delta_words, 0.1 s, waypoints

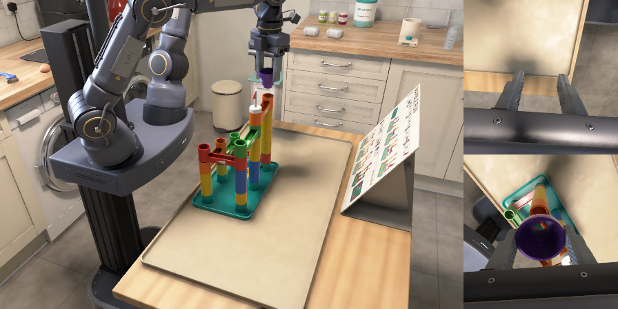R 97 411 1050, -1 100 0, 63 0 -77, 57. L 105 486 1221, 0 100 0, -92 0 40, 42. Base. Camera 761, -1 55 84, 100 2 0

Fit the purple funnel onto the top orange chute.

R right 1 down 8 away 4 tipaway 0 close 9 L right 0 tipaway 0 B500500500
